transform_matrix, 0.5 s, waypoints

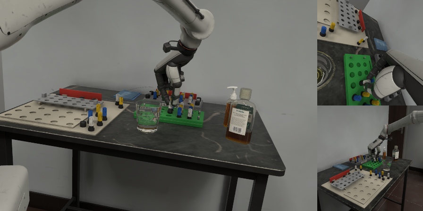R 672 -491 817, -2 -19 -98, 91 41 -10, 0, tips 22 51 176, 22 82 178, 9 62 99, -14 58 88, -30 57 80. Base. Camera -288 -203 1078, 93 -24 -27, -22 -97 9
matrix: -0.424 0.905 -0.022 0.672 0.891 0.413 -0.190 -0.491 -0.163 -0.100 -0.982 0.817; gripper: 0.000; thumb: 0.022 0.051 0.176; index: 0.022 0.082 0.178; middle: 0.009 0.062 0.099; ring: -0.014 0.058 0.088; little: -0.030 0.057 0.080
base: 0.000 0.000 0.000

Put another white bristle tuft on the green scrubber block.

matrix: -0.399 0.911 0.109 0.666 0.875 0.413 -0.254 -0.489 -0.276 -0.006 -0.961 0.810; thumb: 0.022 0.054 0.175; index: 0.023 0.080 0.177; ring: -0.014 0.058 0.087; little: -0.029 0.057 0.080
